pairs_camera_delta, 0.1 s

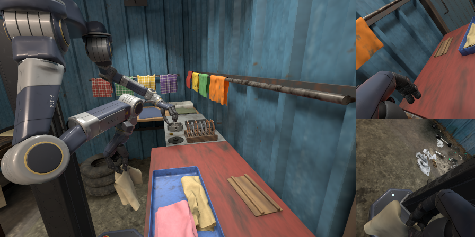R -200 184 623, 30 89 34, -91 37 -17, 0, tips 15 44 122, 24 54 125, 5 53 123, -10 43 56, -22 42 51. L -44 15 1053, 34 94 4, -71 22 67, 45, tips 15 -17 124, 24 -77 125, 6 -77 125, -10 -40 66, -21 -39 60. Base. Camera 1290, -5 -96 -29

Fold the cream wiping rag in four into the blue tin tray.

R: position x=+0 y=+0 z=+0 thumb thumb_x=+3 thumb_y=+21 thumb_z=-10 index index_x=-3 index_y=-12 index_z=-5 middle middle_x=+0 middle_y=-8 middle_z=-5 ring ring_x=+0 ring_y=+0 ring_z=+0 little little_x=+0 little_y=+0 little_z=+0 | L: position x=+0 y=+0 z=+0 grip=+1 thumb thumb_x=+0 thumb_y=+0 thumb_z=+0 index index_x=+0 index_y=+1 index_z=+0 middle middle_x=+0 middle_y=+0 middle_z=+0 ring ring_x=+0 ring_y=+0 ring_z=-1 little little_x=+0 little_y=+0 little_z=+0 | base forward=+0 left=+0 turn_left=+0.0
